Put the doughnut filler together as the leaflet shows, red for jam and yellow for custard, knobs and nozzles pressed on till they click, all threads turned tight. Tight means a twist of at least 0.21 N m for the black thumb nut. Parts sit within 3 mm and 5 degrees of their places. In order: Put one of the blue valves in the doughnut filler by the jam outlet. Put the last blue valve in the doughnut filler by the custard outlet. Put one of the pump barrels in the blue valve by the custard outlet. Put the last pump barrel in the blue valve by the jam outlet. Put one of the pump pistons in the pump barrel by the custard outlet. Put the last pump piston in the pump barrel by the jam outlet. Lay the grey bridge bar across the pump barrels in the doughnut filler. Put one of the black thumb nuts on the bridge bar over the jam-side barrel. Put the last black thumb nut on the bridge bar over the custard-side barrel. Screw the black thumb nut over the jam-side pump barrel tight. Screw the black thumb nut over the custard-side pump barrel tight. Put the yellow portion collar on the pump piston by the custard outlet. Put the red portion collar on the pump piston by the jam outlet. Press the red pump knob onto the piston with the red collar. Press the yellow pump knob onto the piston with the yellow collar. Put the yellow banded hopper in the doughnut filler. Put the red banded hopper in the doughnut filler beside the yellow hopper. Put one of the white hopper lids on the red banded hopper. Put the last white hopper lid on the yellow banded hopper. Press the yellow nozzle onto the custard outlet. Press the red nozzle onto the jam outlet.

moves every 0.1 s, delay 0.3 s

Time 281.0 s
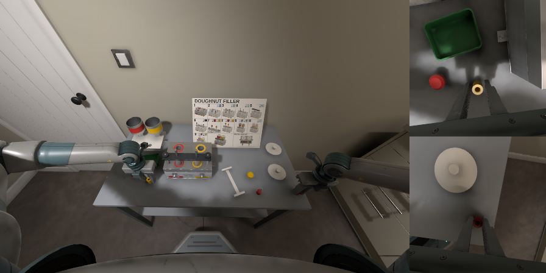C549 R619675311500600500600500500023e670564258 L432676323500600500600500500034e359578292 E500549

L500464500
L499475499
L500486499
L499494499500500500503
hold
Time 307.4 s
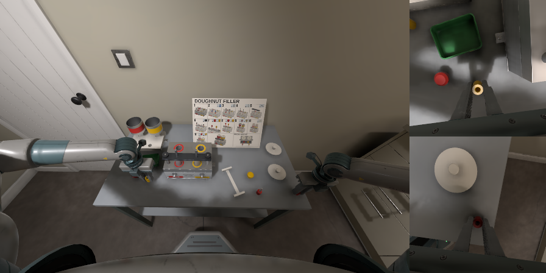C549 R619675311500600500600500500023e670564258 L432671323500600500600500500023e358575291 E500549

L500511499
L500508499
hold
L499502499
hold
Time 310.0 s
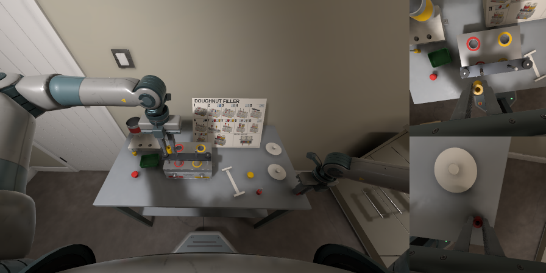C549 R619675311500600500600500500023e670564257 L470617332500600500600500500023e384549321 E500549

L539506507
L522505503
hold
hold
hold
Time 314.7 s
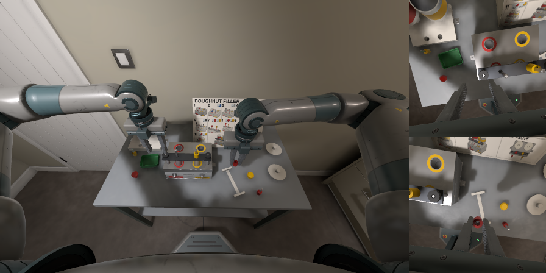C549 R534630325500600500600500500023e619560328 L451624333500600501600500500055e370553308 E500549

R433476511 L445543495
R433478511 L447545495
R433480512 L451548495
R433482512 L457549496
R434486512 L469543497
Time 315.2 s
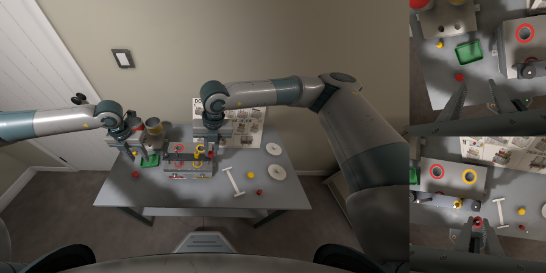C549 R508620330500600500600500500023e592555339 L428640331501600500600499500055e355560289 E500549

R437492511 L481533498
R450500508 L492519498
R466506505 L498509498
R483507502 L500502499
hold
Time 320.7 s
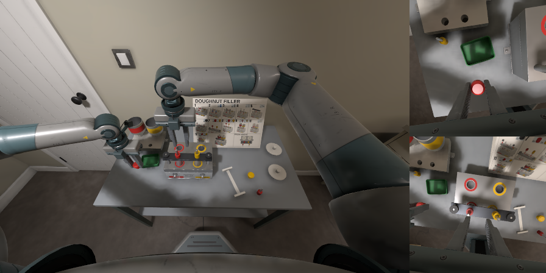C549 R482613336500600500600500500042e565550342 L424648331500600500600500501032e353564285 E500549

R570517493499500500503 L559452504
R568524493 L561455504
R567528494500500499504 L562458504
R565532494e564518475 L564461504e553475546
R563535494500500499503 L563466504
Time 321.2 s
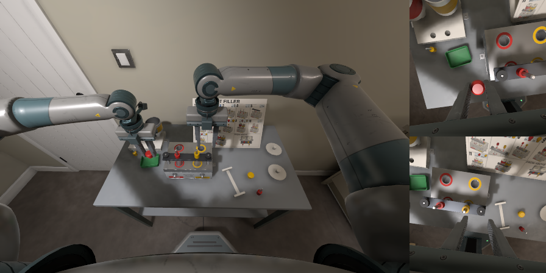C549 R508613335500600500600500500049e590550339 L445628334500600500600500501032e364557302 E500549

R562538494 L553477503
R560540494 L540488502500500500500
R558542494 L523496501
R556543494
R554546494
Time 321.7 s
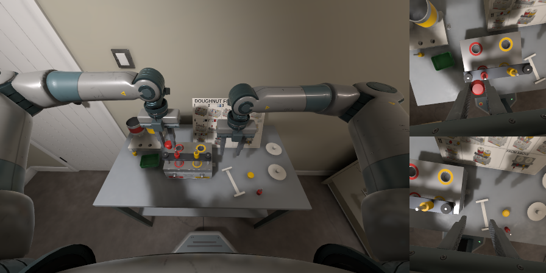C549 R533626333500600500600500500056e615558330 L468615336500600500600500500032e383548320 E500549

R552548495
R548550495
R543551496
R532544497
R520534498
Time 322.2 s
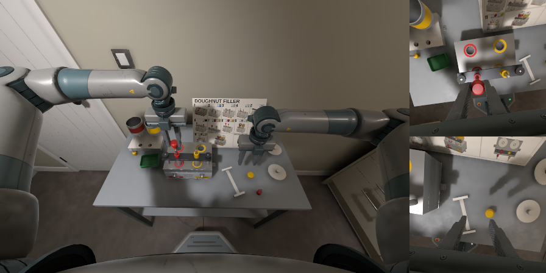C549 R555645332500600500600500500056e635568315 L472615336500600500600500500032e389547323 E500549

R509520499
R503510499
hold
hold
hold
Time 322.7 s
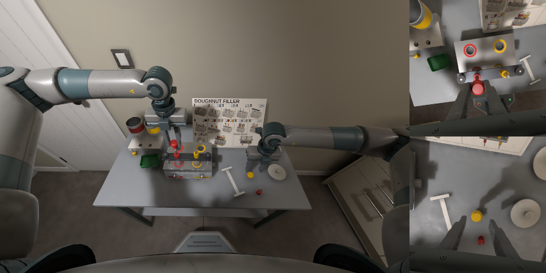C549 R565660331500600500600500500056e644575305 L472615337500600500600500501032e388547323 E500549

hold
hold
R498499499 L499500499
Re498498503 L498500499
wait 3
R499499499
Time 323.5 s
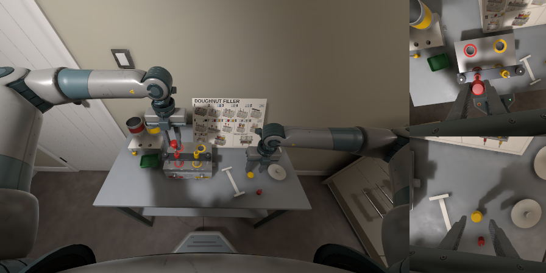C549 R565660331500600500600500500056e644575305 L472615337500600500600500501032e388547323 E500549

hold
L499500499
L499505499
L499511499
L499514498
L499513499
L500511499
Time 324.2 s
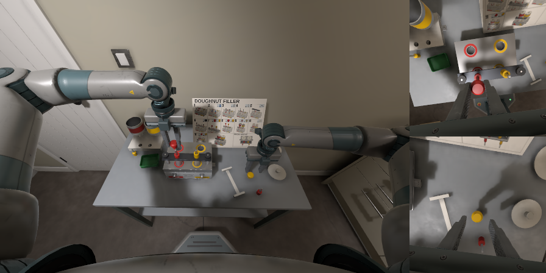C549 R565660331500600500600500500056e643575305 L472616337500600500600500501032e388548323 E500549

L500510499
L500510499
L500510499
L499510499
L499511499
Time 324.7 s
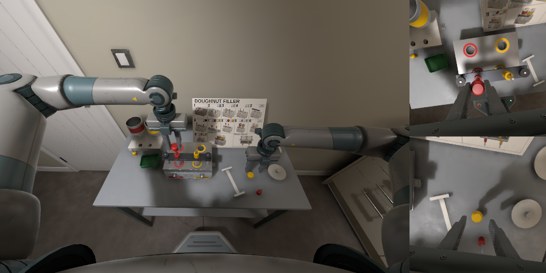C549 R565660331500600500600500500056e643575305 L472621337500600500600500501032e388551323 E500549

L499512498
L499515498
hold
hold
hold
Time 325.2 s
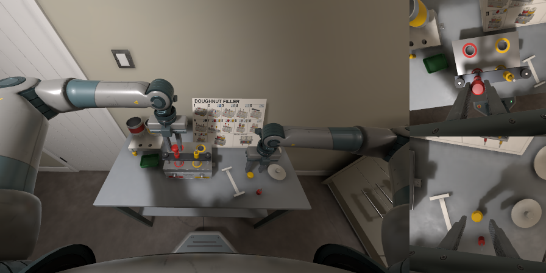C549 R565660332500600500600500500056e643575306 L472623337500600500600500501032e388553324 E500549

R499499501
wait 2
L498510498
L498507498
L498503498
L498500498500500500513
L499499498
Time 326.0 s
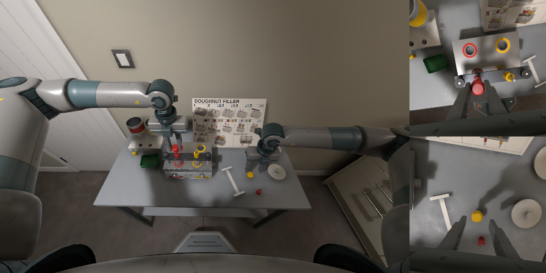C549 R565660332500600500600500500056e643575307 L472623338500600501600500500032e388553324 E500549

hold
hold
hold
hold
hold
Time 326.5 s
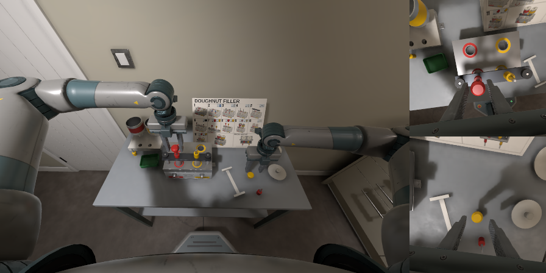C549 R565660332500600500600500500056e643575305 L472623336500600500600500501045e388553323 E500549

hold
R499505499 L499491499
R499511498 L498483501500499500500
R499522498 L491475511500497500500e494484496
R499530498 L482475523500494500511e488483492
R499532498 L472484537500490500500
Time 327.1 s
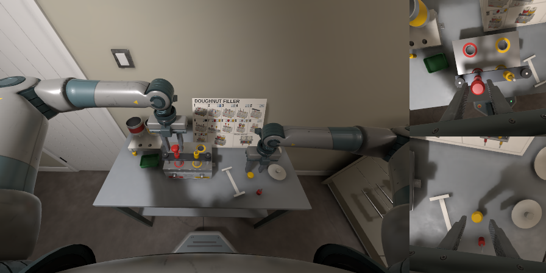C549 R565661332500600500600500500056e643575305 L472622336500600500600500501045e388553323 E500549

R499529499 L465497546500488500518
R499521499 L460508553500487500500
R499513499 L458515555500487500517
R500507499 L457518556501487500500
R500503499500500501460 L457520556501487500517
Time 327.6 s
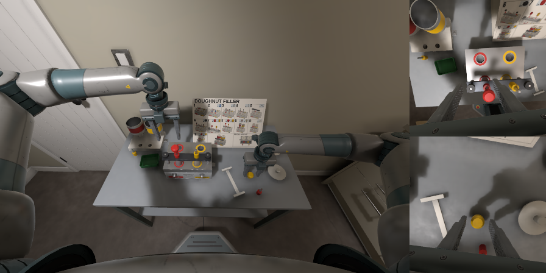C549 R565672331500600500600500500056e642580305 L463616348500600500599500511074e384548320 E500549

R500501499500500501460 L457520556501486500500
R500499499500500500460 L457520556501486500504
R500499499501500500490 L458520556501486501500e507508505
R500499499500500500490 L458519556501487501500
R500499499500500500490 L458516556501487501500
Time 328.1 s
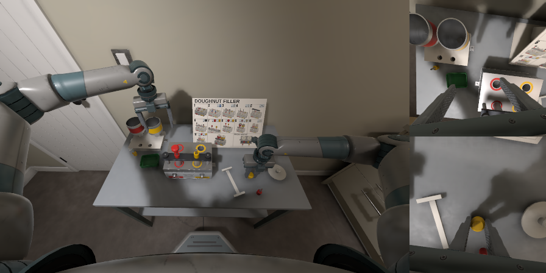C549 R565674331500600500600500500032e642582305 L446623370501600499596500529112e380553317 E500549

L460513554501487501500
L467509545502489500500
L475506533502492500500
L486502519
L494500509501498501500
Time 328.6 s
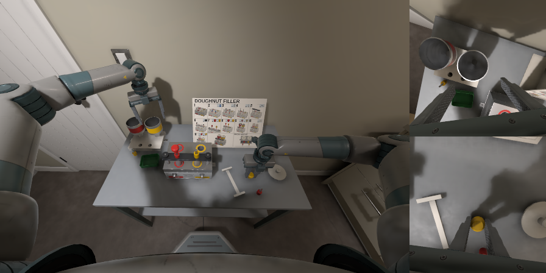C549 R565674331500600500600500500032e642582305 L429630392500600499589500546112e383556320 E500549

hold
hold
hold
L500499499
R499496499 L500502499
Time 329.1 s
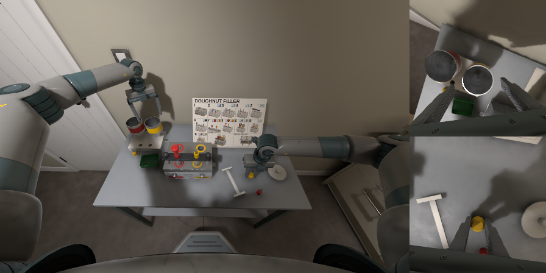C549 R565674331500600500600500500032e642582305 L424631399500600500586500551112e387557322 E500549

R498488499 L500508499
R492476500 L500518499
R482463501 L500529499
R470454502e482482525 L499535498
R461449503e474480532 L499536498
R455448503 L499529499
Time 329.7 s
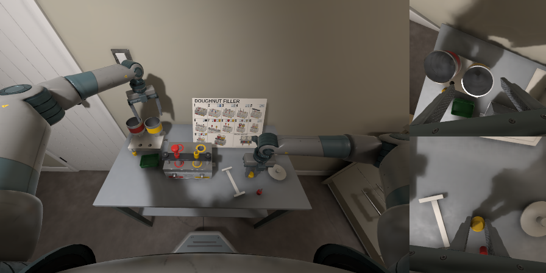C549 R564671331500600500600500500032e642581305 L424633399500600500586500551112e387558322 E500549

R452449503 L500521498
R450450503 L500511499
R449452503 L500505498
R448453503 L500501499501500500460
R447454503 L500500499501500500460
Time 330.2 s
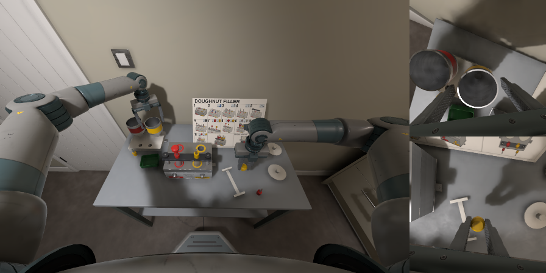C549 R550653332500600500600500500032e632574316 L424646399500600500586500551112e389565322 E500549

R446455503 L500499499500500500460
R445456504e445473530 L500499499500500500490
R444458504 L500499499500500500490
R442460504 L500499498500500500490
R441463504
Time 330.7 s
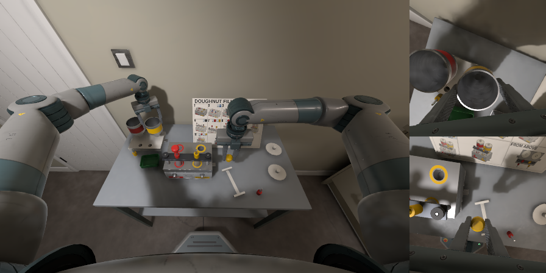C549 R529635334500600500600500500032e614566330 L424648399500600500586500551091e388565322 E500549

R440467504
R447474504
R458483502
R472491501
L501499499
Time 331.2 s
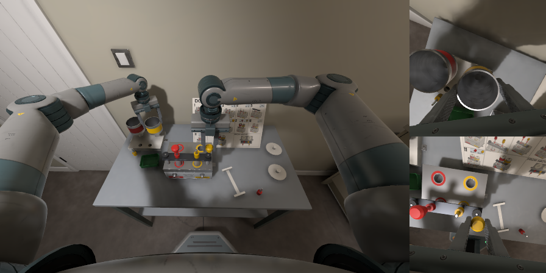C549 R506619335500600500600500500032e591555339 L424648399500600500586500551091e388565322 E500549

hold
R499499499
R500499499
hold
hold
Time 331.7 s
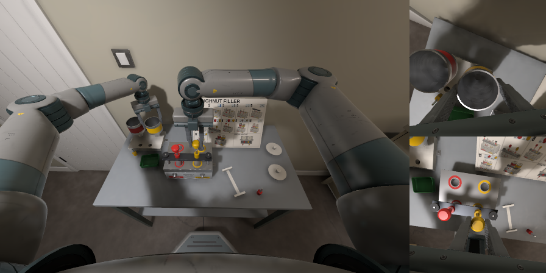C549 R495615336500600500600500500032e579553341 L425648399500600500586500551091e389565322 E500549

hold
R502499499
R503499499 L502499498
hold
hold
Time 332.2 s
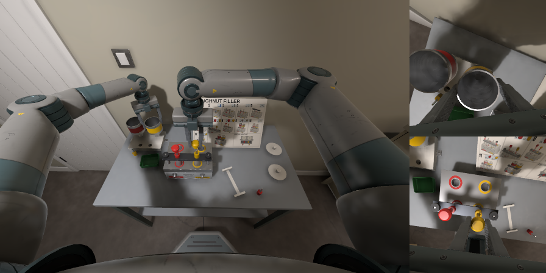C549 R494615336500600500600500500032e579553341 L424648399500600500586500551091e389565322 E500549

hold
hold
R501506499
R501512499
R501515499
R501513499
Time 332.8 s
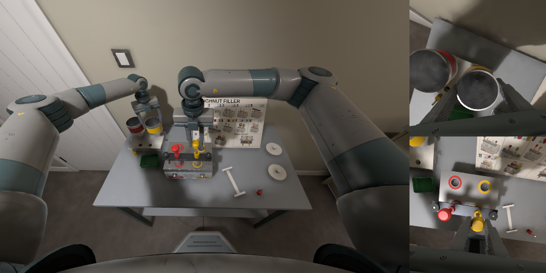C549 R495615336500600500600500500032e579553341 L425648399500600500586500551091e389565322 E500549

R501511498
R501510498
R501510498
R501510499
R501510499
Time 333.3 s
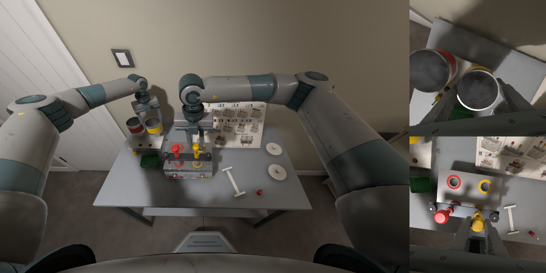C549 R495620336500600500600500500032e579556341 L425648399500600500586500551091e389565322 E500549

R501511499
R501512499
R502514499
R502515499
L501499500
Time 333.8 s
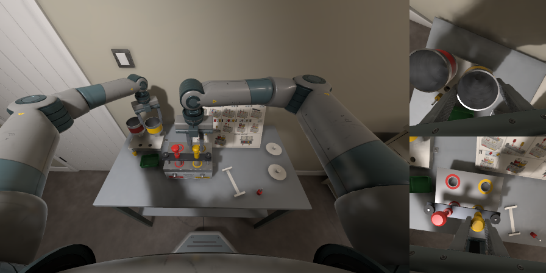C549 R495623336500600500600500500032e579558341 L425648399500600500586500551091e389565322 E500549

hold
hold
R501510499
R501507499
R501503499
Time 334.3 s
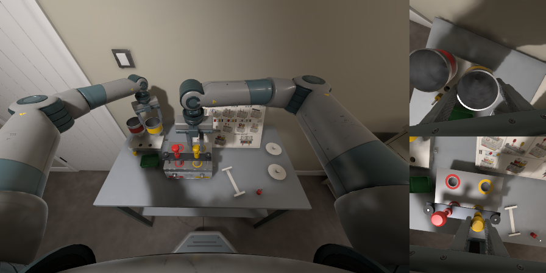C549 R495624337500600500600500500032e579559342 L425648399500600500586500551091e389565323 E500549

R502500499500500500513
hold
R501498498
hold
hold
hold
